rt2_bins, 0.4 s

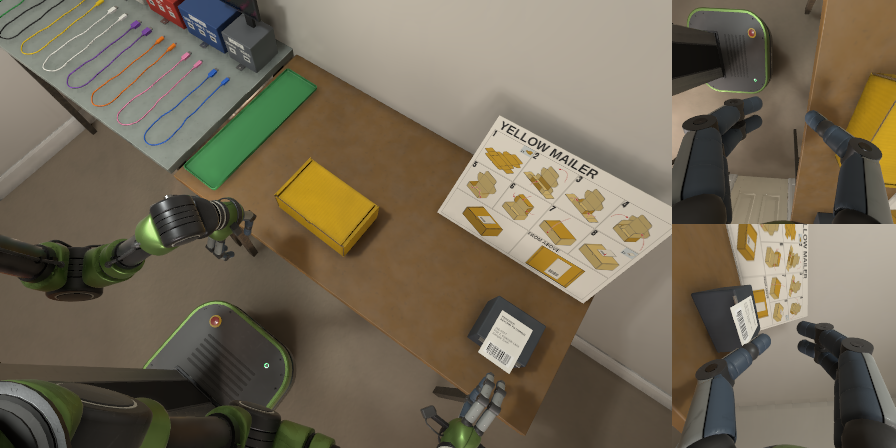R 458 -619 949, 100 2 0, 0 0 100, 29, tips 0 -23 145, 12 22 147, -12 22 146. L 378 -9 933, -5 0 -100, 100 -4 -5, 47, tips 0 32 145, 12 -32 146, -12 -32 147. Base. Camera 293 -381 1757, 29 24 -93, 61 -79 -2

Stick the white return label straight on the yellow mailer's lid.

0 131 127 126 128 129 128 197 128 128 128 128 128 128 128 128 128 131 127 127 128 128 128 160 128 128 128 128 128 128 128 128 128 129 127 128
